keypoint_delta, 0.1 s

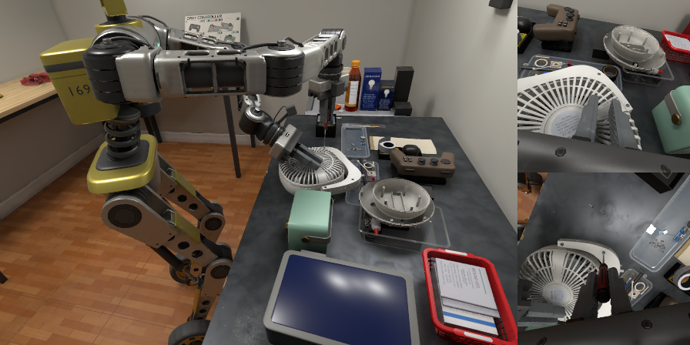R 172 368 795, -1 100 0, 84 1 55, 14. L 119 430 647, 79 51 -34, -40 1 -92, 16. Base. Camera 1271, -5 57 82, 100 8 0

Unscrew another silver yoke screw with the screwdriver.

R502507499516500501478500500 L501508502495507501495507501 B500500500
